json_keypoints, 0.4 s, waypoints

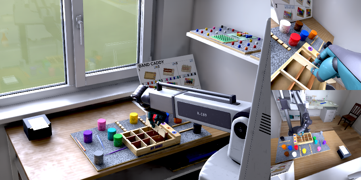R 644 -174 96, 4 3 -100, -20 -98 -4, 0, tips 15 40 122, 23 52 120, 7 52 123, -8 28 64, -17 31 56. Base. Camera -386 1013 1000, 64 -65 -41, -70 -71 3
{"arm": {"points": [639.7, -177.8, 215.5, 646.1, -164.3, 96.0, 642.1, -183.9, 95.2], "thumb": [15.1, 40.0, 121.5], "index": [23.5, 52.3, 120.5], "middle": [6.6, 52.4, 122.9], "ring": [-7.7, 28.2, 64.2], "little": [-16.5, 30.8, 56.1]}, "base": [0.0, 0.0, 0.000]}

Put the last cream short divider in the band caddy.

{"arm": {"points": [640.4, -182.3, 209.5, 646.6, -170.1, 89.9, 641.7, -189.5, 89.3], "thumb": [22.5, 81.6, 91.7], "index": [17.8, 32.2, 110.1], "middle": [3.7, 29.6, 108.0], "ring": [-7.9, 28.4, 62.4], "little": [-16.3, 30.1, 58.3]}, "base": [0.1, 0.1, 0.000]}
